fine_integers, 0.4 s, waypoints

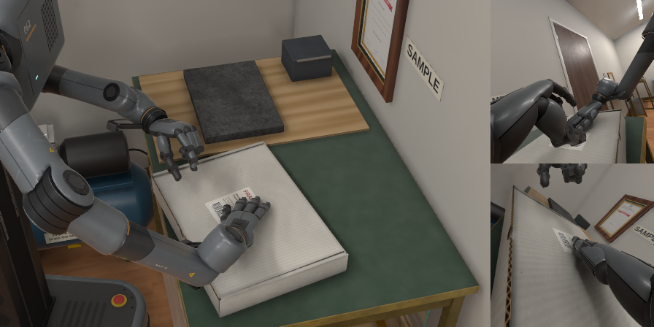R 545 -156 856, 8 27 -96, 19 94 28, 28, tips 58 103 74, 33 142 97, 6 153 102, -22 143 99. L 420 -65 985, 43 -66 -62, -68 21 -70, 34, tips 17 -11 124, 26 -78 125, 6 -43 75, -13 -40 67. Camera 650 -1255 2077, -6 74 -67, 100 9 0
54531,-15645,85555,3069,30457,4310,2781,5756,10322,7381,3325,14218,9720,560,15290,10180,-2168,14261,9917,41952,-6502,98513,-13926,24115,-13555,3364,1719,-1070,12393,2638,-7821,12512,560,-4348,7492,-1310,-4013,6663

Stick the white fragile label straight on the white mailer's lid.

51045,-15814,85391,5792,30073,3796,2291,5833,10359,7398,3314,14245,9752,560,14390,11080,-2094,13969,10189,37493,-1698,102925,-13903,24137,-13614,4668,1692,-319,12392,2786,-8864,12509,560,-4349,7503,-1311,-4013,6673
